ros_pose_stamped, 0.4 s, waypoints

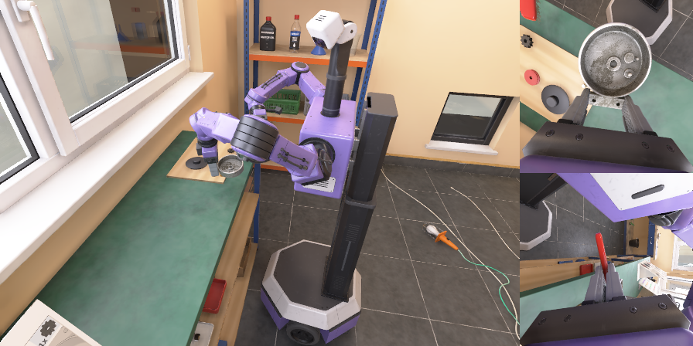R 295 2 963, -38 76 -53, -25 47 85, 8. L 432 173 919, 0 -24 -97, -40 89 -22, 57. Base. Camera 19 1017 1528, 22 -79 -57, -96 -28 2
right_pose: {position: {x: 0.2948, y: 0.0018, z: 0.9634}, orientation: {x: 0.207, y: -0.850, z: -0.472, w: 0.110}}
right_gripper: {position: 0.0081}
left_pose: {position: {x: 0.4315, y: 0.1725, z: 0.9189}, orientation: {x: 0.205, y: -0.971, z: 0.120, w: 0.026}}
left_gripper: {position: 0.0574}
base: {forward: 0.0000, left: 0.0000, turn_left: 0.000}

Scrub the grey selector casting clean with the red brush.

right_pose: {position: {x: 0.2888, y: 0.0389, z: 0.9394}, orientation: {x: 0.070, y: -0.802, z: -0.562, w: 0.191}}
right_gripper: {position: 0.0001}
left_pose: {position: {x: 0.4355, y: 0.1943, z: 0.8781}, orientation: {x: 0.073, y: -0.997, z: 0.015, w: 0.004}}
left_gripper: {position: 0.0472}
